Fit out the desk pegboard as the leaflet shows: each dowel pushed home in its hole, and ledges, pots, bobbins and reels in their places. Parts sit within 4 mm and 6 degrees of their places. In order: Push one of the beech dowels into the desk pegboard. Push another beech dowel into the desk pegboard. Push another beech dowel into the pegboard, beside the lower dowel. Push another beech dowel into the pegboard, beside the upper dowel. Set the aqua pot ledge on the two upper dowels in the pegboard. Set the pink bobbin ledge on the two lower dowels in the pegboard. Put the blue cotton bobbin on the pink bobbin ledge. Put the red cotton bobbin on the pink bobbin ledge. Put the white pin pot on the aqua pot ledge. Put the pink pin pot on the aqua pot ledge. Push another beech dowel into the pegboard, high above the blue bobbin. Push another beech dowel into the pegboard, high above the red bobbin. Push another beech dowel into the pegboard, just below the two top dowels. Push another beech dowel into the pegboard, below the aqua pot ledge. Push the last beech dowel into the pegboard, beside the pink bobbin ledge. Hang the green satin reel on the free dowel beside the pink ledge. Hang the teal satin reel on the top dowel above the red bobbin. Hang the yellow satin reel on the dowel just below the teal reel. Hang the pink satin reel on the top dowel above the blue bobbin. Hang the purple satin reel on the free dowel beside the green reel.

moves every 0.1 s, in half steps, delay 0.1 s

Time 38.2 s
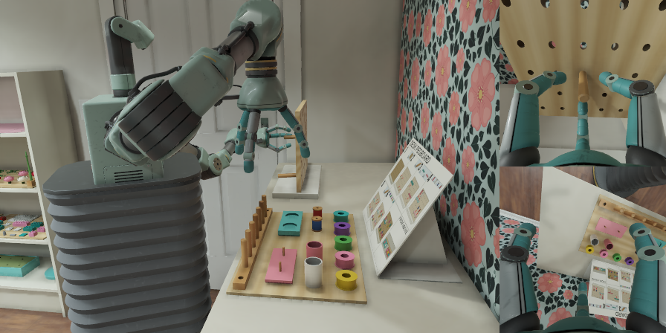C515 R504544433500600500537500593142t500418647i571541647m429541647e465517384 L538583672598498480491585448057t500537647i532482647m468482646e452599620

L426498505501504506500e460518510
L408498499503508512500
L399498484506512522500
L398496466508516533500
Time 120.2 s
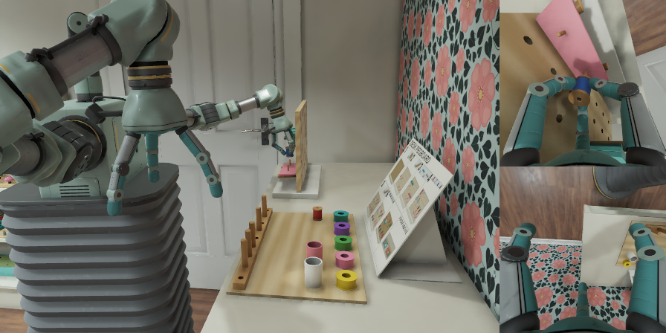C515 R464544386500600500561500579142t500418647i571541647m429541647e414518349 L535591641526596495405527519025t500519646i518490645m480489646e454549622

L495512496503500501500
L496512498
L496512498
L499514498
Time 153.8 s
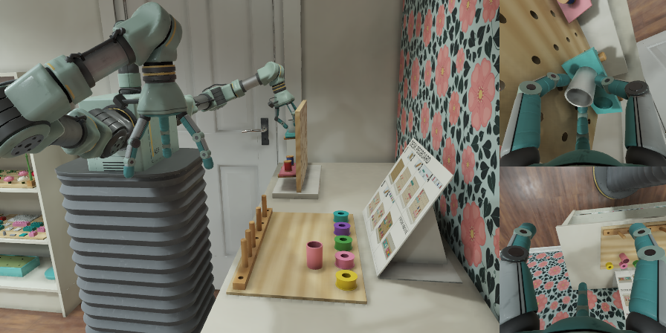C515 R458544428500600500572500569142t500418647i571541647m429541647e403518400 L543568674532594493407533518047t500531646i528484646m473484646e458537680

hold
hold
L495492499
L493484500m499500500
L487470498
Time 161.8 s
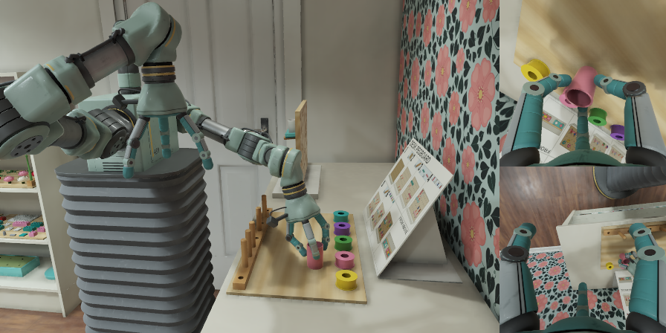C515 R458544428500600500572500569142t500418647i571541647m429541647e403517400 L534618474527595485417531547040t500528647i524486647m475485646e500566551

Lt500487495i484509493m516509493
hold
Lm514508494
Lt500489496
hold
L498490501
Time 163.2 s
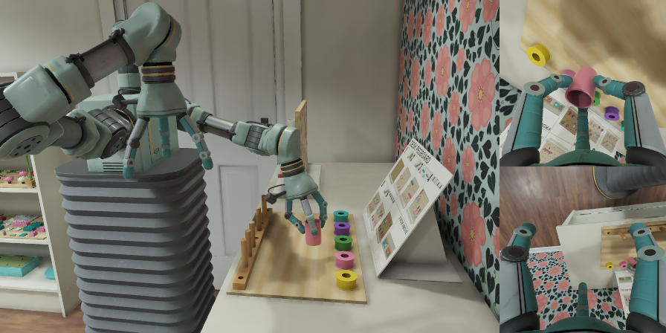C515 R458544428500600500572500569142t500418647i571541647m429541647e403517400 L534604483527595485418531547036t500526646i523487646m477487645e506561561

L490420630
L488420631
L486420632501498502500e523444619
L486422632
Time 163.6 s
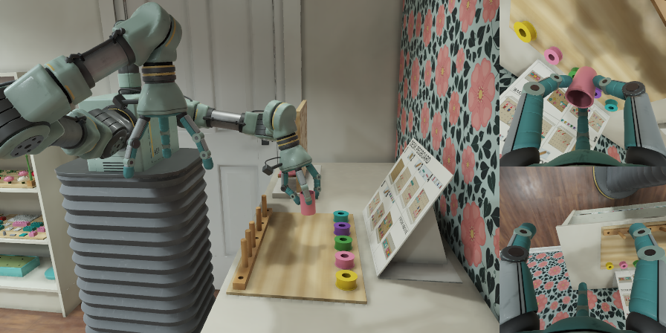C515 R458544428500600500572500569142t500418647i571541647m429541647e403517400 L534591503528595484417532546036t500526646i523487646m477487645e514553581

L484422633
L484424633499498503500
L484424633e491442625
L483426634499496503500e481446619
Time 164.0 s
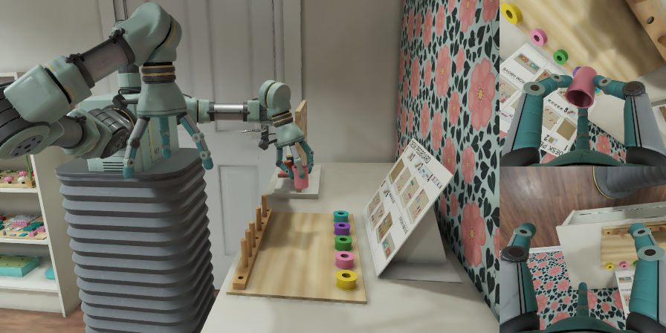C515 R458544428500600500572500569142t500418647i571541647m429541647e402517400 L532579524528595484417532546036t500526646i523487646m477487645e516543601

L484428636e473454621
L484430636500496500500i486509494m515507494e465456619
L484430636
L482434637501496497500
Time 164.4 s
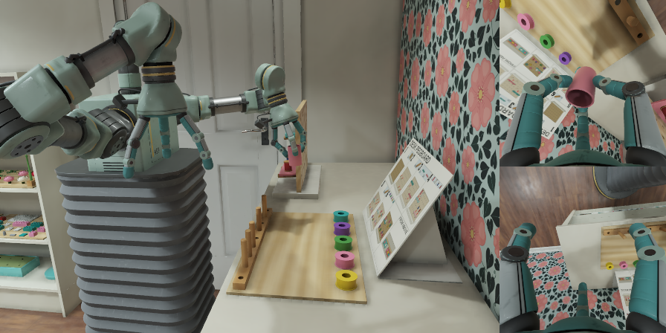C515 R458544428500600500572500569142t500418647i571541647m429541647e402517400 L530569543527595484416531544036t500526646i523487646m477487645e512535621

L483434639500496493500
L483438639499496491500e432478616
L484440640498496489500e424488614
L484444640499496487500e420500607
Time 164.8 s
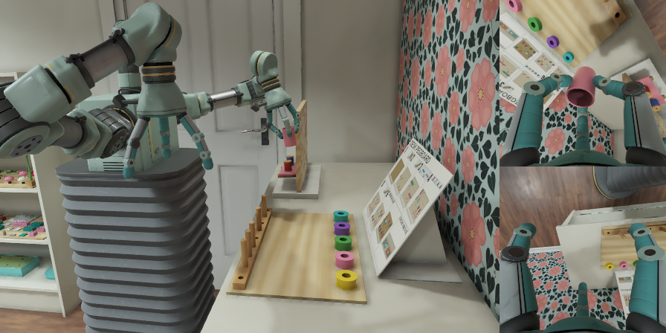C515 R458544428500600500572500569142t500418647i571541647m429541647e402518400 L528557568531594484416535542036t500526646i523487646m477487645e503528642

L485446642499494487500
L487450641499494487500
L488452643500494488500
L491456643500494488500i485507494m514506495
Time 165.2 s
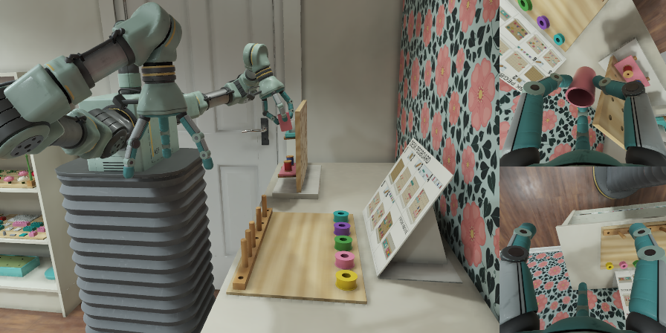C515 R458544428500600500572500569142t500418647i571541647m429541647e402518400 L527548591538591484418541540036t500526646i523487646m477487645e488528660

L492460645498494489500
L494466646499494491500
L495472647500494493500
L498476648500494496500
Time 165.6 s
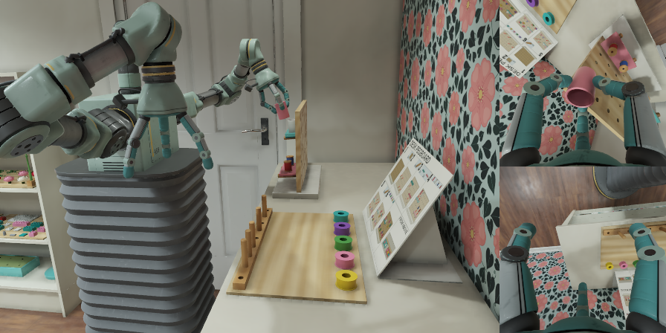C515 R458544428500600500572500569142t500418647i571541647m429541647e403518400 L526542611544589484419546537036t500525646i523487646m477487646e472530673

L501482649500494496500
L505488649501494497500
L508496649501494502500
L513502649502492503500
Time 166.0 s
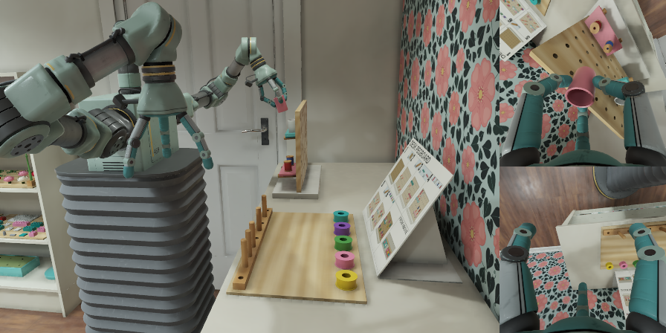C515 R458544428500600500572500569142t500418647i571541647m429541647e403518400 L527539638547587485420549534036t500525646i523487646m477487646e457533680

L516510647502492508500
L521520644503490510500t500490496i486507495m513506495
L526528641504490514500
L535540635504490519500
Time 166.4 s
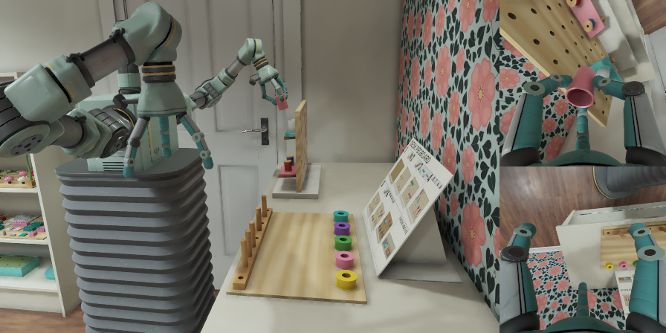C515 R458544428500600500572500569142t500418647i571541647m429541647e403518400 L530540662544589487417546531036t500525646i523487646m477487646e452533682

L543550626503488521500
L551566612504488523500t500491496i486507494
L557578594504486519500m513505495
L558582570504486514500
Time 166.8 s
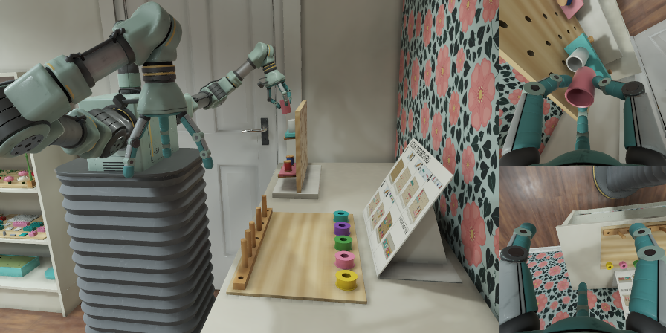C515 R458544429500600500572500569142t500418647i571541647m429541647e403518400 L537548684535593491410536527036t500525646i523486646m477486646e460534679

L554576547502486508500i485507493m514506494
L539558526500490504500
L523532512t500490496i484508493m515507494
hold
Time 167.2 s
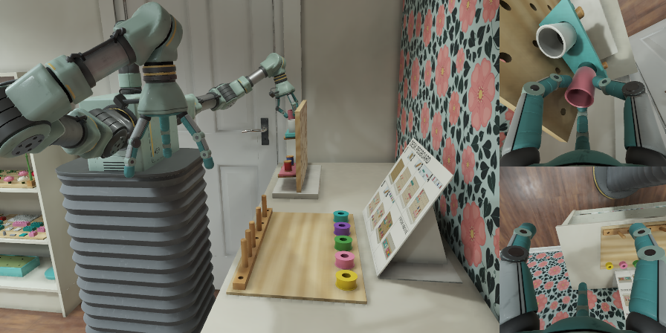C515 R458544429500600500572500569142t500418647i571541647m429541647e403518400 L546561694528596493407529520036t500525645i523486646m477486646e470536674

hold
L498496497502498499500
hold
hold
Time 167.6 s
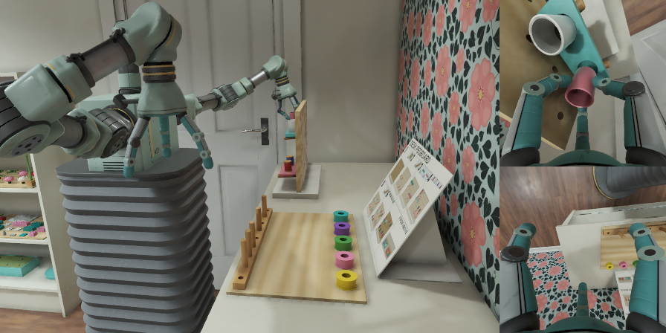C515 R458544429500600500572500569142t500418647i571541647m429541647e403518400 L547563694528596494406529519036t500525645i523487646m477486646e471536674

L497498499
hold
L496502498
L495506496
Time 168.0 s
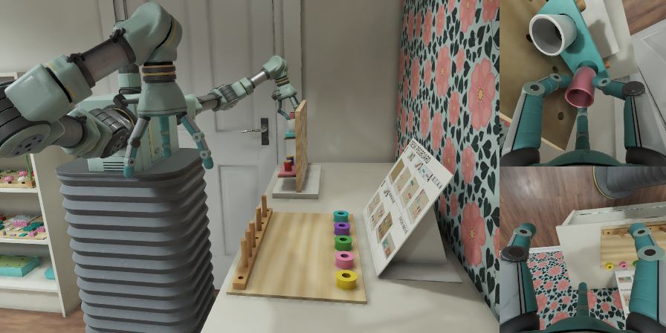C515 R458544429500600500572500569142t500418647i571541647m429541647e403518400 L547563694529596494406529519036t500525645i523487646m477486646e471536674

L495512496501500502500
L495514496
L498518497
L498518497
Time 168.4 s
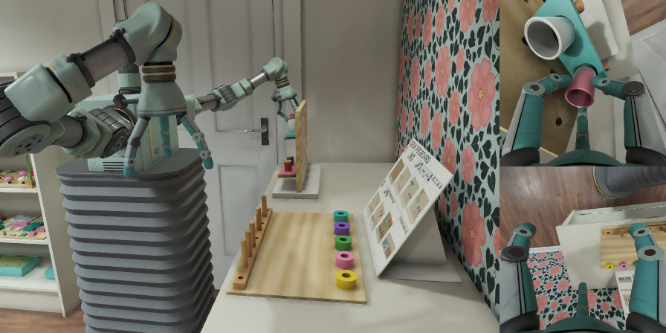C515 R458544429500600500572500569142t500418647i571541647m429541647e403518400 L547566694528596495406528519036t500525645i523487646m477486646e470537674

L499516498
L499512498
hold
hold
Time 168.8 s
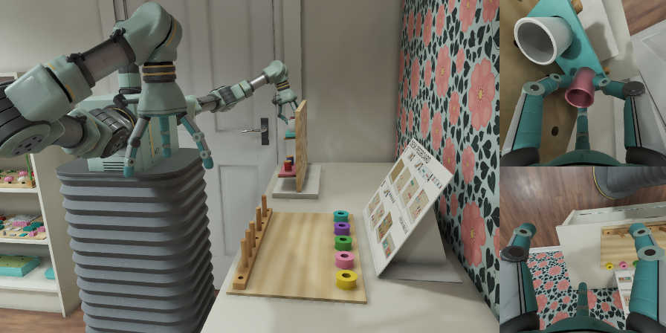C515 R458544429500600500572500569142t500418647i571541647m429541647e403518400 L547569694528596495406528519036t500525645i523486646m477486646e469538675

hold
Lt500493497i488506495m511505495
Lt500498499i496502499m504502499
Lt500501500i501500500m499500500
Lt500502500i502499500m498499500
Lt500503500i502499500m497498500
Lt500504500i503498500m497498500
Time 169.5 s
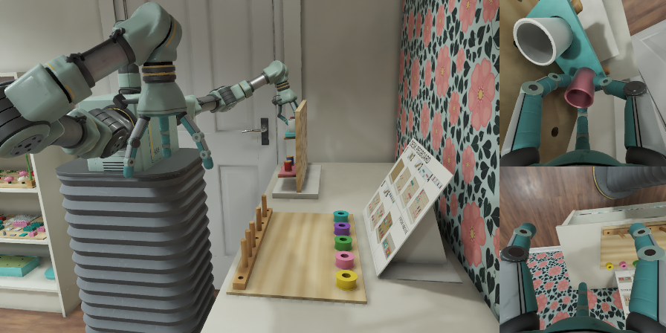C515 R458544428500600500572500569142t500418647i571541647m429541647e403518400 L547569694528596495406528519040t500527645i525485646m475485646e469538675

Lt500508500i506496500m494497500
Lt500507501
Lt500505501
Lt500503501m498499501
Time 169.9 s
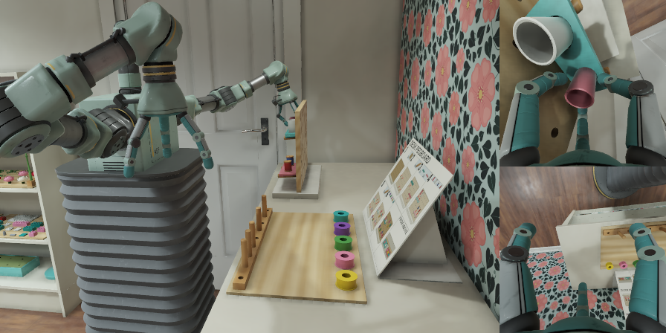C515 R458544429500600500572500569142t500418647i571541647m429541647e403518400 L547569694528596495406528519052t500534646i530482646m471483646e469538675

L496494498
L495488499i501500500
L491476501
L484458500
L476442496500502500500
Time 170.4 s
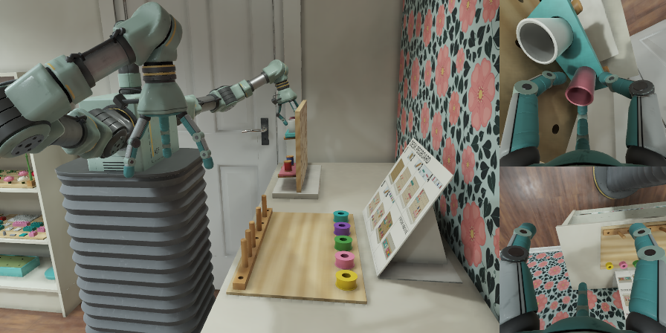C515 R458544429500600500572500569142t500418647i571541647m429541647e403518400 L547568694528596495406528519057t500537647i532481646m468481647e469538675

L463434485500504500500
L453432472503508501500
L447442450503512501500
L447454431503516501500
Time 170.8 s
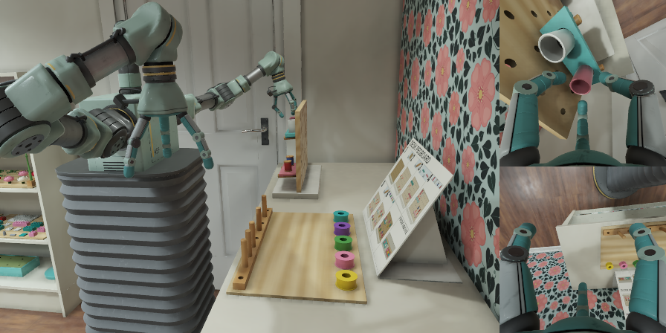C515 R458544429500600500572500569142t500418647i571541647m429541647e403518400 L542558692528596494406528521057t500537647i532481646m468481647e467535676

L455472425501516502500
L465484430499514503500
L477492451
L488496472
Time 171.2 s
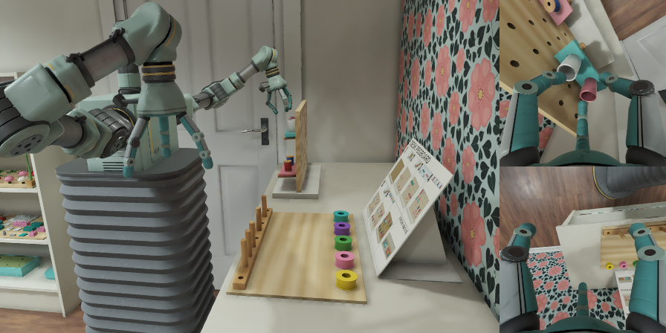C515 R458544428500600500572500569142t500418647i571541647m429541647e403518400 L534553680527596494409527530057t500537647i532481646m468481647e460534679

hold
hold
hold
hold
hold
